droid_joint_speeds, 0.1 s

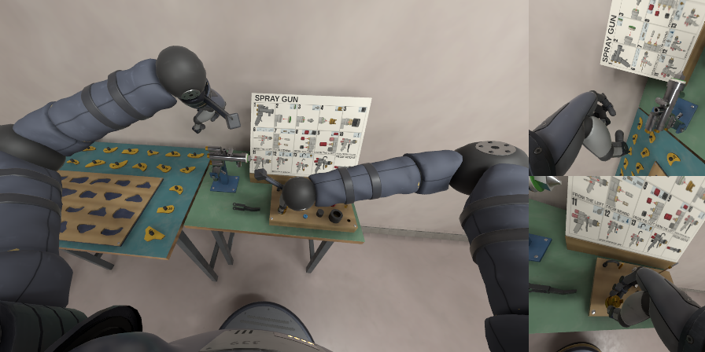R joints 90 22 -109 119 50 -81 130, 453 -13 889, -5 24 -97, 93 -35 -14, 17, tips 15 30 124, 23 60 126, 6 63 126, -10 41 58, -21 41 53. L joints 91 46 -70 117 52 -101 29, 548 227 1122, 17 49 -85, -94 33 0, 18, tips 17 -24 106, 17 -70 107, 6 -43 75, -10 -40 66, -22 -39 60. Torso joints 684. Base. Camera 129 10 1394, 67 8 -74, 12 -99 0

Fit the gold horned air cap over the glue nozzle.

[-0.12, 0.60, 0.33, 0.01, 0.04, 0.97, -0.32, 0.98, 0.000, 0.000, 0.000, 0.000, 0.000, 0.000, 0.000, 0.000, 0.000, 0.001, 0.007, -0.014, 0.000, 0.000, 0.000, 0.00, 0.00, 0.00, 0.00, 0.00, 0.00, 0.00, 0.82, 0.000, 0.000, 0.000, 0.000, 0.000, 0.000, 0.000, 0.000, 0.000, 0.000, 0.000, 0.000, 0.000, 0.000, 0.000, -0.002, 0.000, 0.000, 0.00]
